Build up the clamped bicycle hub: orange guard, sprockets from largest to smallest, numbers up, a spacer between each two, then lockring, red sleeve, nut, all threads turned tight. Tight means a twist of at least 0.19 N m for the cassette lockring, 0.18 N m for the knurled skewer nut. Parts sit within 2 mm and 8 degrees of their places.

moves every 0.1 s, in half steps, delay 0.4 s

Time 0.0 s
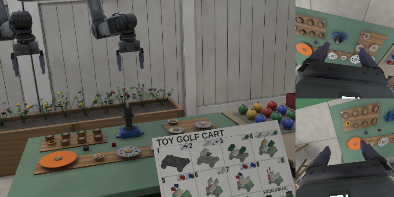C516 R375559575500600500598500521094e323516649 L477569618500600500598500521094e435525696

hold
B499503500
B498511500
B495521500
B493531500
B491540500
B489548500
B487555500
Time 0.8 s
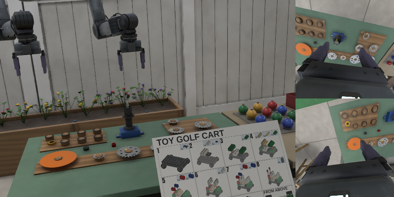C516 R377559577500600500598500521094e325516650 L479569619500600500598500521094e437525697

B487559501
B486562501
B486563500
B486563500
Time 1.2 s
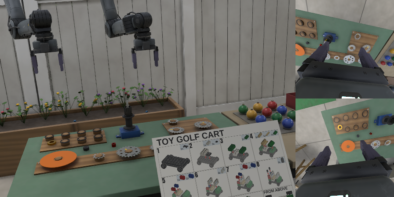C516 R395559585500600500598500521094e341516657 L497569628500600500598500521094e453525704

B486561500
B487557500
B488551500
B490544500
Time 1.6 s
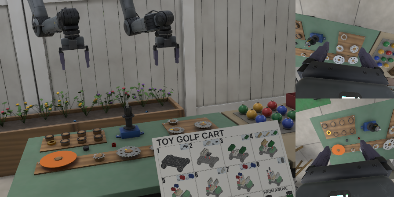C516 R421559597500600500598500521094e366516669 L523569640500600500598500521094e478525716

B492535500
B494526500
B496516500
B499506500
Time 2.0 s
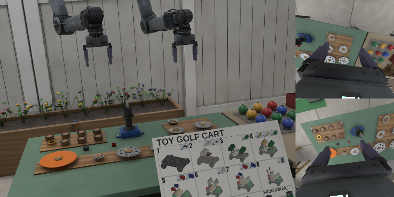C516 R444559608500600500598500521094e390516680 L546568651500600500598500521094e502525727

hold
hold
hold
hold
